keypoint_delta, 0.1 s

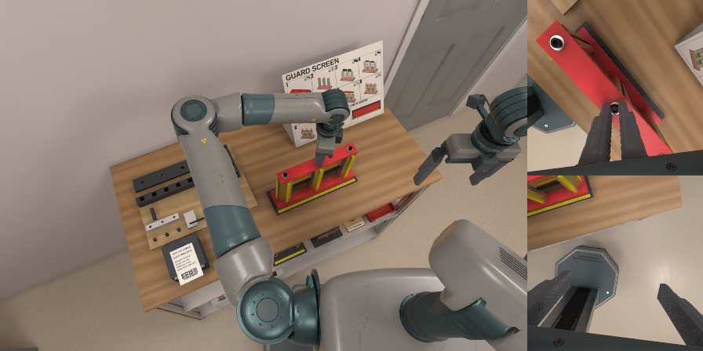R 435 706 352, 0 100 0, 100 0 -1, 128. L 155 874 514, -1 100 0, 14 0 99, 11. Base. Camera 1084, -3 89 46, 100 3 0

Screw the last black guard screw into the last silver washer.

R500500500500500500500500500 L499501500507500487495500514 B500500500
